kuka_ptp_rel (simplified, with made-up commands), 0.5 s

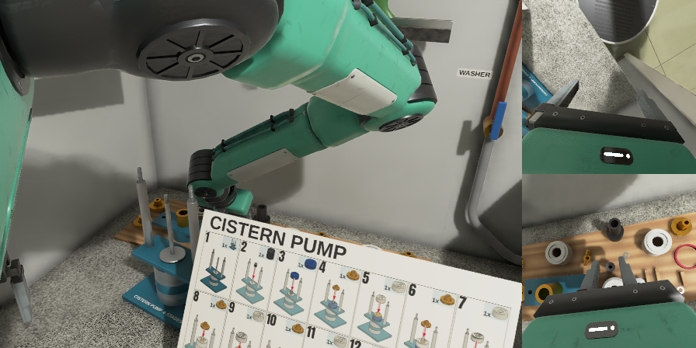R joints 50 54 -91 89 24 -62 -72, 589 -453 857, 41 -40 -82, -70 -72 1, 37. L joints 13 10 -54 116 18 -115 61, 347 3 942, 0 0 -100, 0 100 0, 110. Torso joints 837. Base. Camera -203 -198 1402, 83 -32 -46, -36 -93 0

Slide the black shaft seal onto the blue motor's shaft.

R: PTP_REL {A1 -1.16, A2 -2.77, A3 -1.86, A4 -4.95, A5 -1.39, A6 3.08, A7 1.99}
